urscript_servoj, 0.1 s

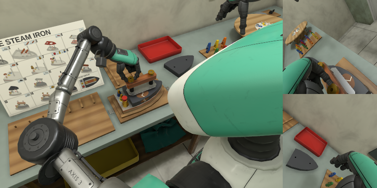R joints 109 101 -53 123 92 -95 32, 382 -416 303, 0 0 -100, 98 -20 0, 96, tips 15 -12 123, 21 106 124, 4 106 125, -13 107 122, -28 104 102. L joints 98 17 -73 71 116 -83 -60, 519 -53 152, -2 -5 -100, 41 91 -5, 9, tips 15 -29 124, 15 -63 125, 7 -44 72, -10 -40 63, -21 -39 57. Torso joints 173. Base. Camera 73 240 655, 53 -40 -75, -63 -78 -2
servoj([1.8956, 1.7663, -0.9310, 2.1404, 1.6029, -1.6666, 0.5660]) # right
rq_move(0) # right
set_thumb([0.015, -0.012, 0.123]) # right
set_index([0.021, 0.106, 0.124]) # right
set_middle([0.004, 0.106, 0.125]) # right
set_ring([-0.013, 0.107, 0.122]) # right
set_little([-0.028, 0.104, 0.102]) # right
servoj([1.7148, 0.3000, -1.2782, 1.2373, 2.0219, -1.4524, -1.0506]) # left
rq_move(230) # left
set_thumb([0.015, -0.029, 0.124]) # left
set_index([0.015, -0.063, 0.125]) # left
set_middle([0.007, -0.044, 0.072]) # left
set_ring([-0.010, -0.040, 0.063]) # left
set_little([-0.021, -0.039, 0.057]) # left
set_torso([0.173])
set_base([0.000, 0.000, 0.0000])

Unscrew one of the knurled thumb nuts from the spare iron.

servoj([1.8975, 1.7632, -0.9272, 2.1393, 1.6035, -1.6714, 0.5672]) # right
servoj([1.7420, 0.4509, -1.3363, 1.4976, 1.8807, -1.1919, -0.5915]) # left
rq_move(255) # left
set_thumb([0.017, -0.045, 0.120]) # left
set_index([0.017, -0.050, 0.120]) # left
set_middle([0.007, -0.044, 0.069]) # left
set_ring([-0.010, -0.041, 0.061]) # left
set_little([-0.020, -0.039, 0.055]) # left
set_torso([0.172])
set_base([0.000, 0.000, -0.0003])
